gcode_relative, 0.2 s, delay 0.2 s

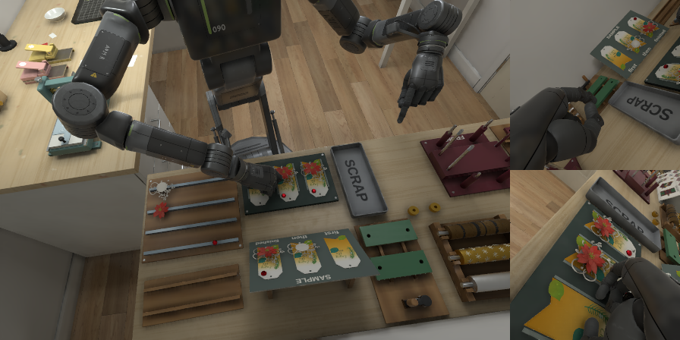R 417 -40 6, 0 0 -100, 20 98 0, 14, tips 17 26 106, 17 68 108, 6 43 74, -9 40 66, -21 39 60. L 392 384 162, 23 -16 -96, -80 54 -28, 0, tips 33 -78 94, 29 -110 122, 6 -40 64, -10 -38 59, -22 -38 55. Base. Camera 786 -104 747, -50 6 -86, 28 96 -9

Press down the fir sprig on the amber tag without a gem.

T1 G91 G1 X5.1 Y-11.7 Z1.1 A-1.9 B0.5 C0.0 S13.9
